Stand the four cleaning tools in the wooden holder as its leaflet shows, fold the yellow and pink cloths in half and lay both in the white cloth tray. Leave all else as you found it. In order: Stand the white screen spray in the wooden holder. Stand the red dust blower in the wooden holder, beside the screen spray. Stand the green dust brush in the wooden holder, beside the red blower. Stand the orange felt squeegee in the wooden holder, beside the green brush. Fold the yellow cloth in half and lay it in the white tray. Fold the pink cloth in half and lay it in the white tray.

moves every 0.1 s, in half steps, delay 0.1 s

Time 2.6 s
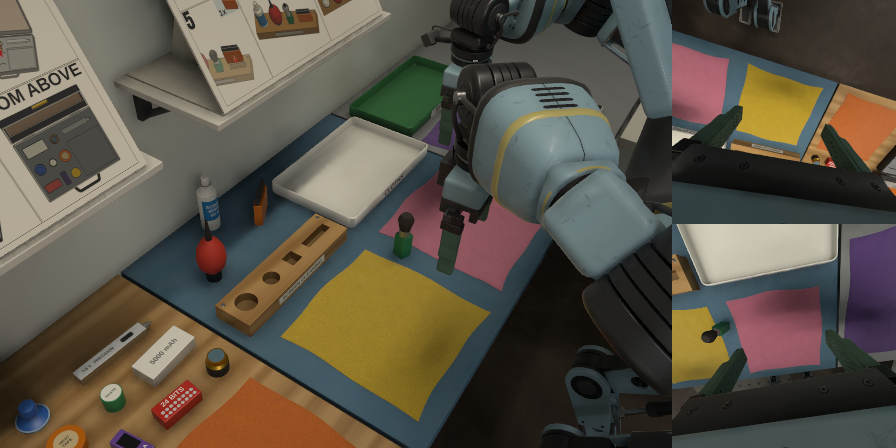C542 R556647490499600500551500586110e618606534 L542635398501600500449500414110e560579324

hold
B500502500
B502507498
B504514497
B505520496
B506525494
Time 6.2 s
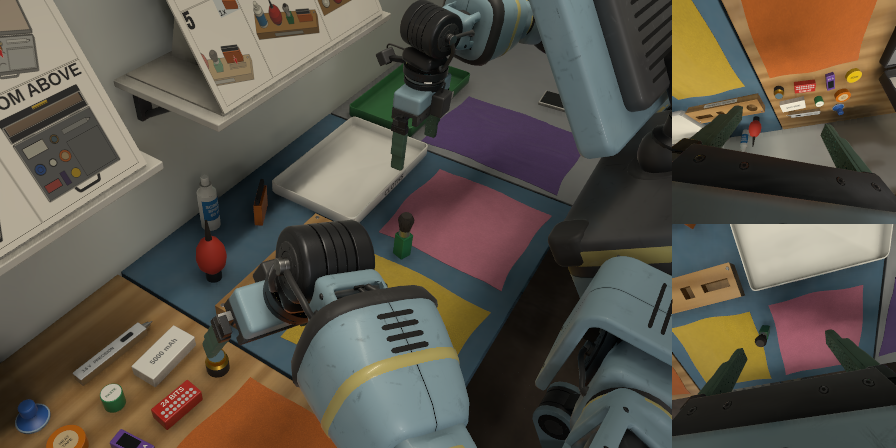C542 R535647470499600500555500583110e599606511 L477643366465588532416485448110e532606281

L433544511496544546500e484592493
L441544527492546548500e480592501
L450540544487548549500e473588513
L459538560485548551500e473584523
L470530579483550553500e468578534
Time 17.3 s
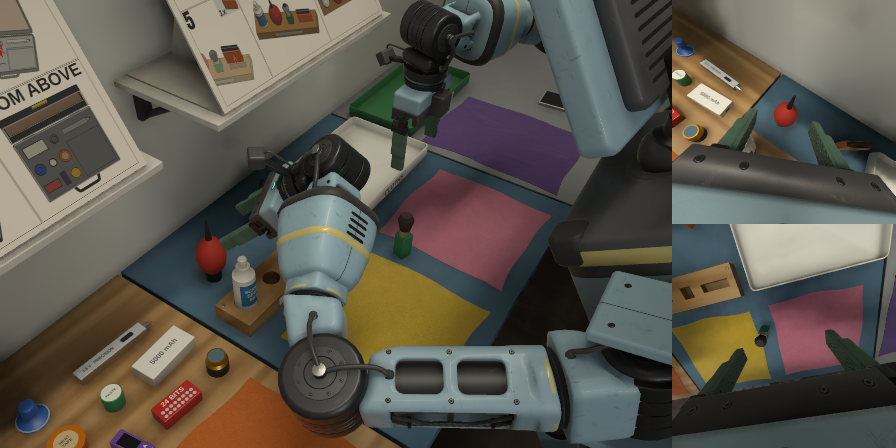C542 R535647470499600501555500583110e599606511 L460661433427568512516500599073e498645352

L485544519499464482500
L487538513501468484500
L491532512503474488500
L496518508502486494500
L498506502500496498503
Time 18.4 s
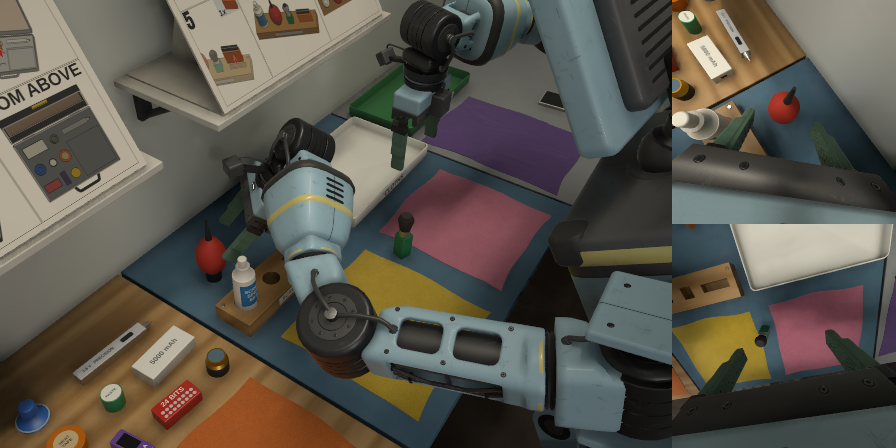C542 R535647470499600500555500583110e599606511 L456673439440579488481500598079e503647371

L468534492
L470536492502500500497
L474534495
L480526497
L490514499
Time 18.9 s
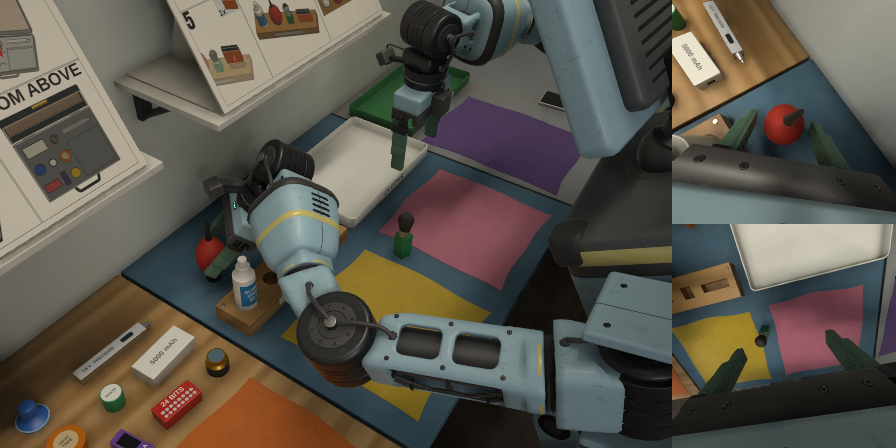C542 R535647470499600500555500583110e599606511 L448682437440579489481500598072e503649370

hold
hold
L500500500500500500475
L500500498
hold
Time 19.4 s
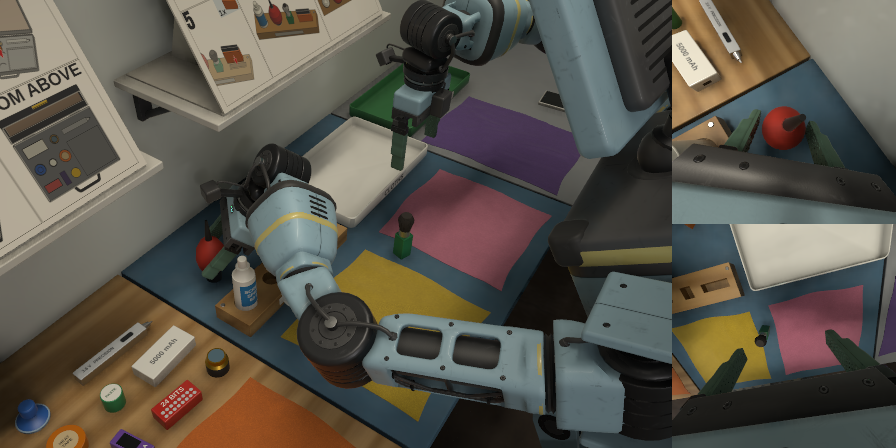C542 R535647470499600500555500583110e599606511 L447683437440579489481500598056e503650370

hold
L502496500
L508478500500500500495
L518458499
L542452494e491478488
L563460491e493488484
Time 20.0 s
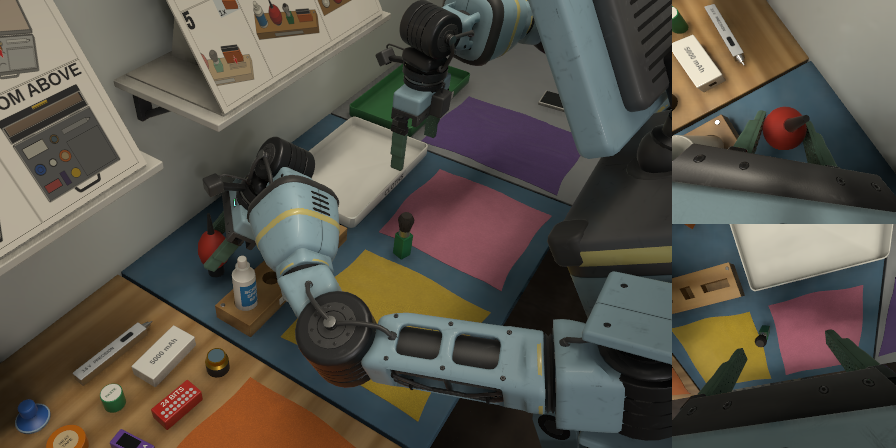C542 R535647470499600500555500583110e599606511 L449679437440579489481499598050e502649369

L562474493
L554486497498500500500
L548488492
L545484484e493490484
L543486478e489480475
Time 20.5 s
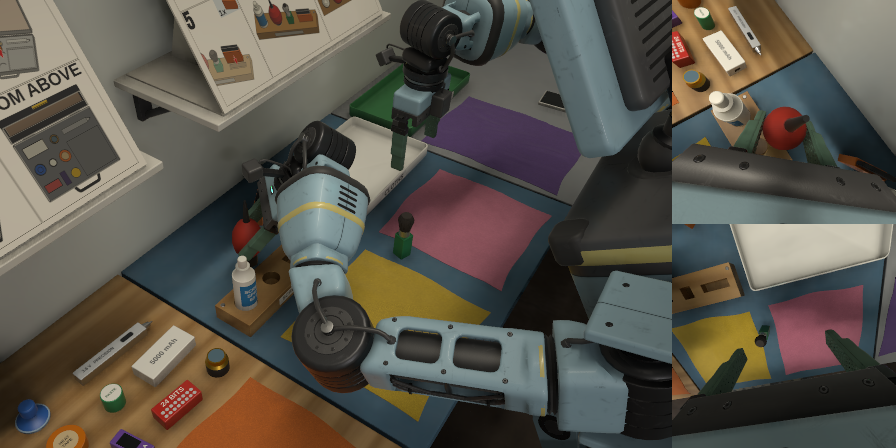C542 R535647471499600500555500583110e599606511 L465672435439579489482500598050e501648366

L539494476e491482478
L527514483e495490484
L512530493e497492488
L504524498e498496494
Le498496496
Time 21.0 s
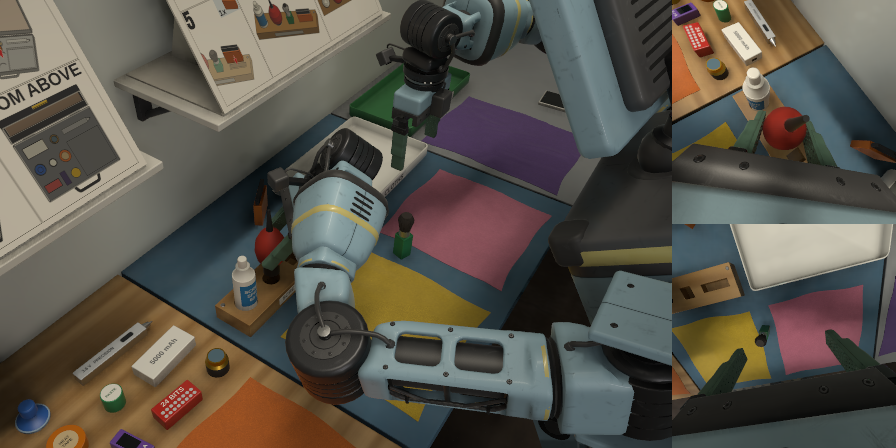C542 R535647470499600500555500583110e599606511 L473673430439579488481500598050e499644361

hold
hold
hold
L498504500
L496506500e498492496
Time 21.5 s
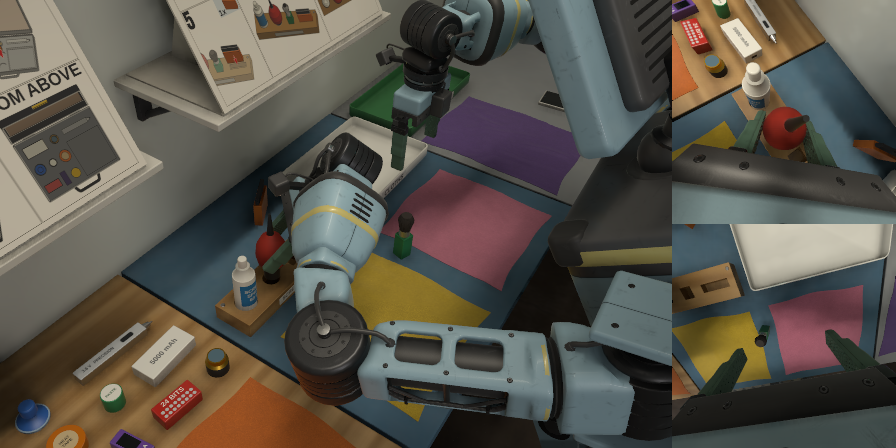C542 R535647470499600500555500583110e599607511 L473674430440579488481500598050e499643361

L496508500e498488498
L498508500e498490498
L500510500e498492496
L500510500
L500510500
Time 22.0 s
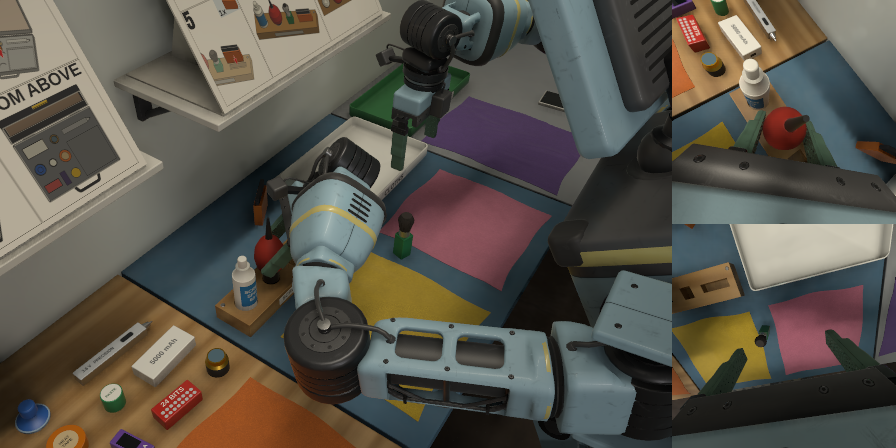C542 R535647470499600500555500583110e599607511 L473676430440579488481500598050e499641360

L502512500
L502512500e500498502
L500512500e498492496
L498510500
L500510500
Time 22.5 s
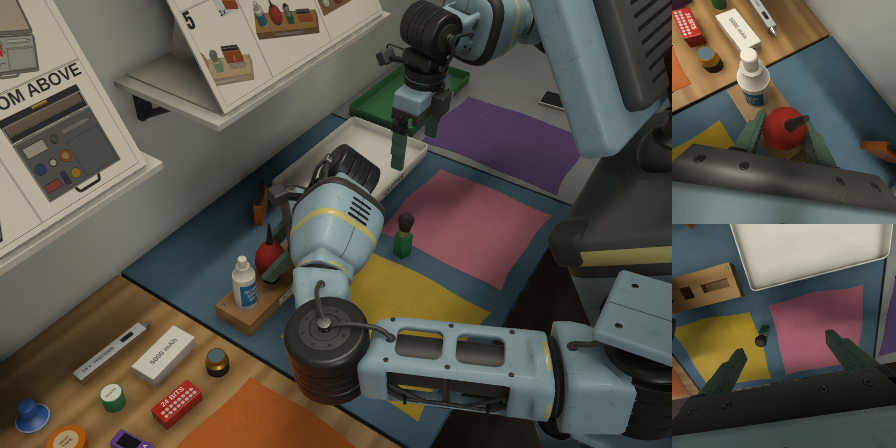C542 R535647470499600500555500583110e599607511 L473680430440579488481500598050e499641360

L502510502
hold
L500500500
hold
hold
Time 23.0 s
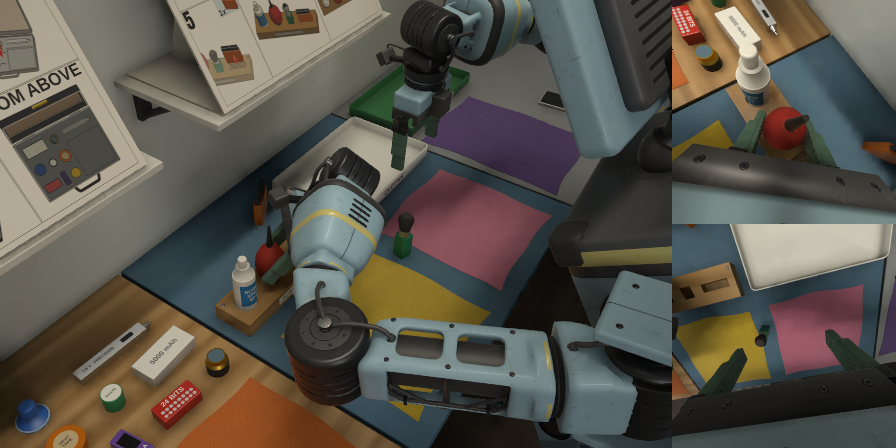C542 R535647470499600501555500583110e599607511 L473680430439579488481500598050e499641360

hold
hold
hold
L500500500500500500511
hold
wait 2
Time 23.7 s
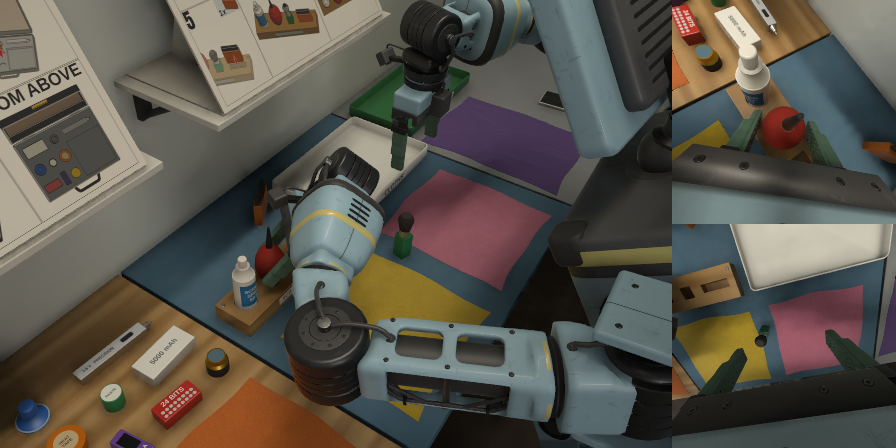C542 R535647470499600500555500583110e599607511 L473680430440579488481500598061e499641360

R504502502500504500492 L504496502
R520506509500524498500 L518478505e498472504
R535510516500544498481 L534460508e497448510
R549514523500562500500 L544454510500506502500e499436512
R559518527500574500486 L551462515500514502497e500436504
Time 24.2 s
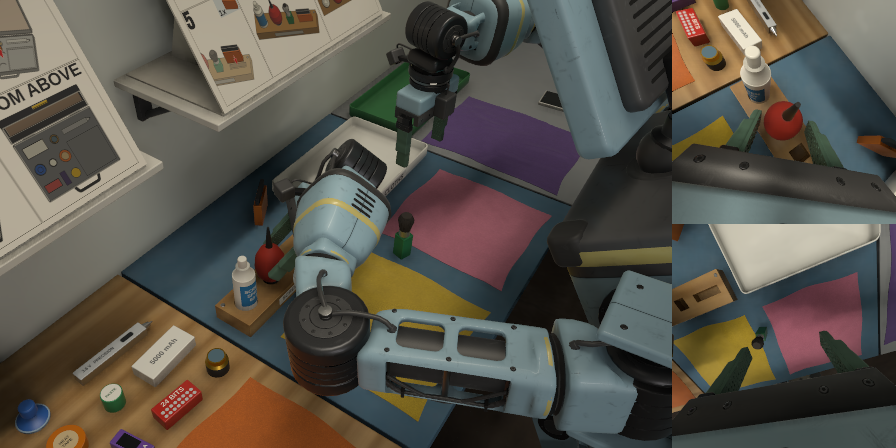C542 R539649472500600501569500572090e602606514 L476676431439579489481500598061e498636361

R566520531500582498500 L555480521500528504500e502444502
R568522534500586498485 L561496523500540504497e502464498
R568522532500586500500 L573500524500546504500e500486496
R568522532500586500489 L587496518500546504500e500490498
R563518529500578500500 L598484511502542504500
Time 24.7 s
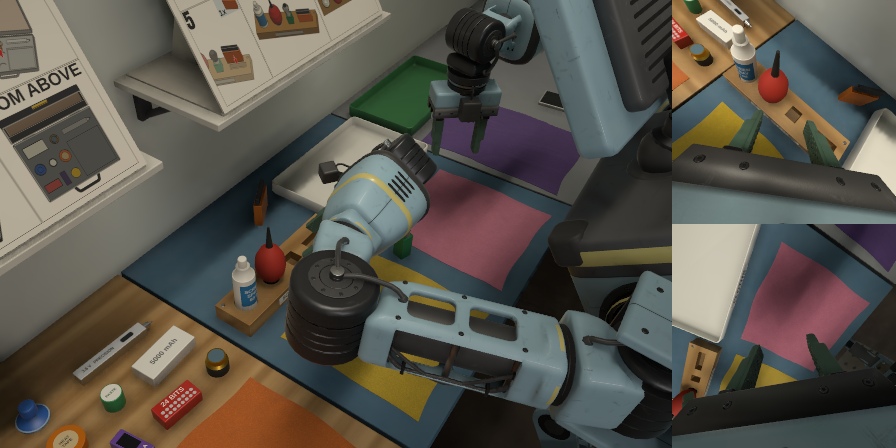C542 R555654480500600500599500512061e620607524 L490671436436577504506500600057e499624361

R555516525500568500493 L604476505502536504497
R545514520500556498500 L606476503500534502500
R533510516500544498500 L602480507500534502500e510472531
R518506509500524498500 L591498515502538504500e512476535
L579518526502542504497
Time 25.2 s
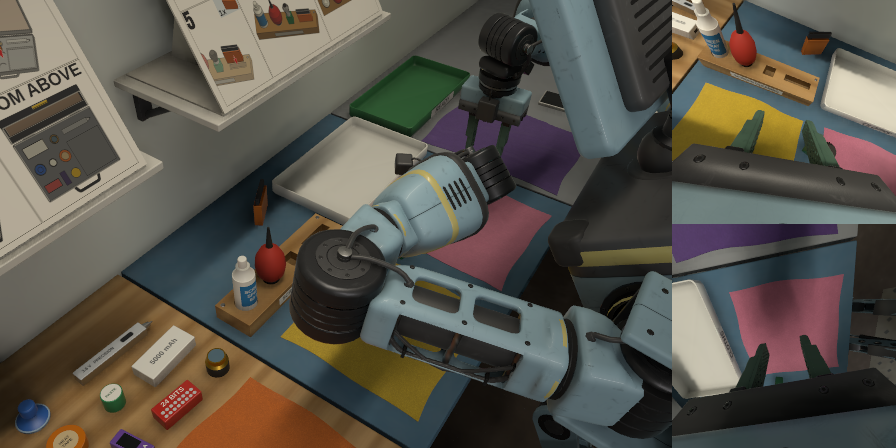C542 R570659487500600500584500446044e635609529 L521666438440574531546500589054e500619366

L560536535502544502500
L544542538504542502500
L528540531504534502500
L519532523502526502500
L507516512
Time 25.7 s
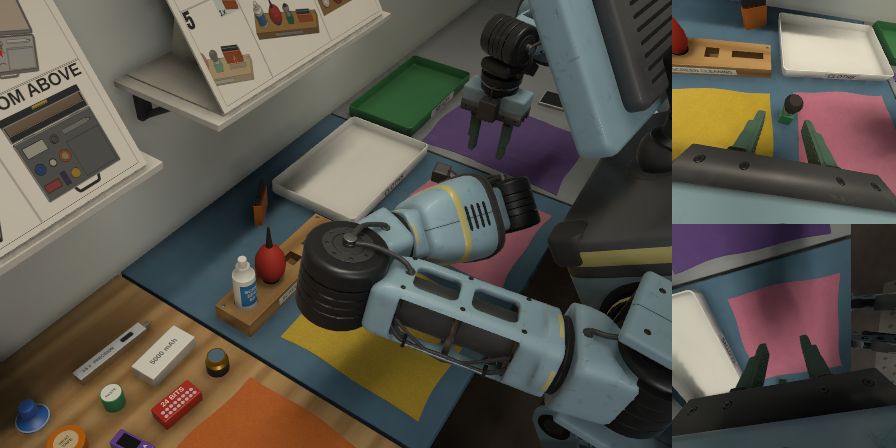C542 R571659488500600500583500444044e636609529 L536674447454571553575500566051e501623371

L502504504
hold
hold
L490512507500502500497
L481526517500502498495
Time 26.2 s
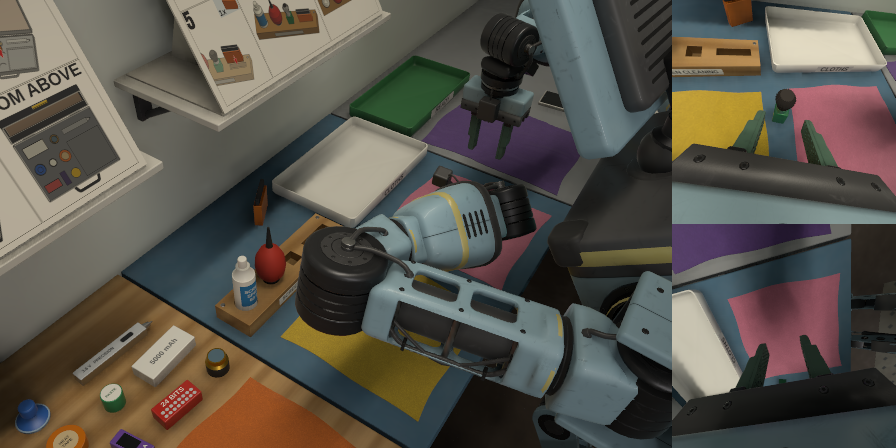C542 R571659488500600500583500444044e636609529 L538677449457570556579500561051e501624371

L477534521
L477534523
L481530521
L487522517
L494512510
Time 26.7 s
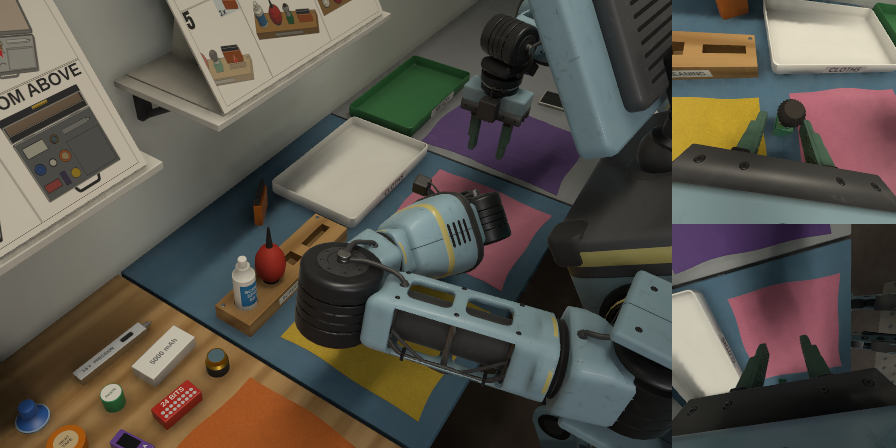C542 R571659488500600500583500444044e636609529 L532685454458571556580500561046e501629371

L498504504500500500497
hold
L500498500500500500475
hold
hold
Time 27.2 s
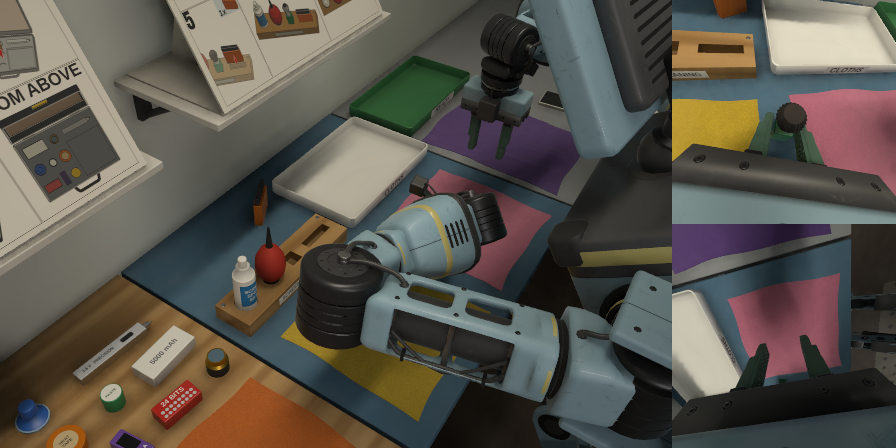C542 R571659488500600500583500444044e636609529 L531686455458571556580500560024e501630371

hold
L500496500
L494480498500498500494
L484464495500496500500
L460464490500492500500
L435472487500488500500
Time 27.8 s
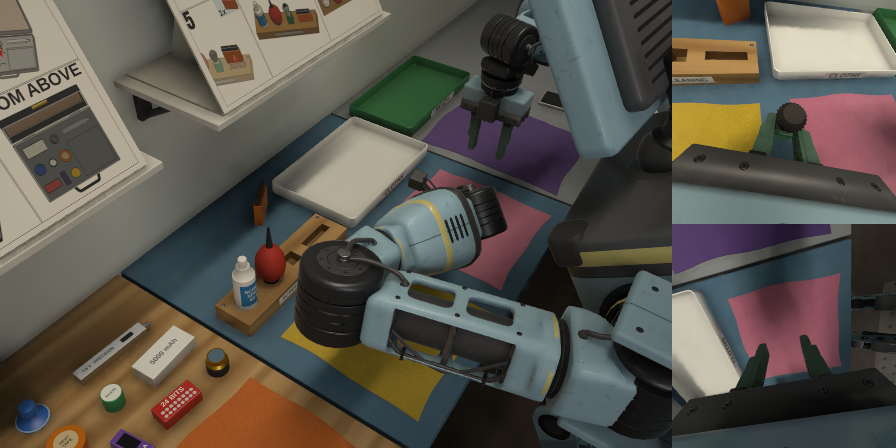C542 R571659488500600500583500444044e636609529 L530682455457571556579500562023e501628370

L413476482500486500500e491480449
L401478477500482500500e489480441
L395478477500480500500e491488443
L395476477500482502500e495488450
L397476477500482502500e496490456
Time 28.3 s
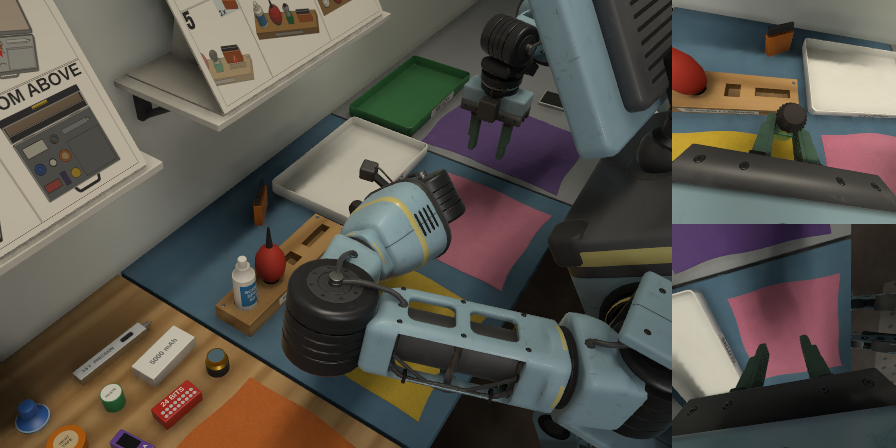C542 R571659488500600500583500444044e636609529 L509676450450571549570500571023e498623356

L403480479500482500500e498490464
L423494482500486500500
L445508487500490500500
L468526492500494500500
L484532497
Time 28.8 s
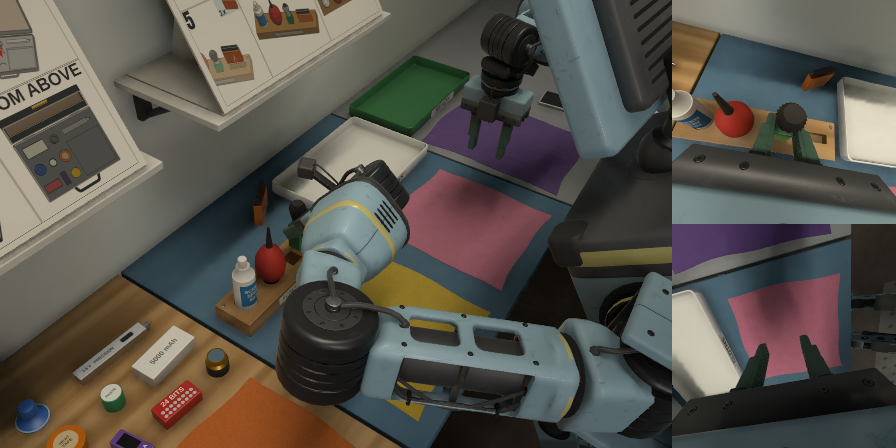C542 R571659488500600500583500444044e636609529 L483672444443571541558500582023e497622347

L494524498500498502500
hold
L502500500500500500500
hold
hold
L502502500
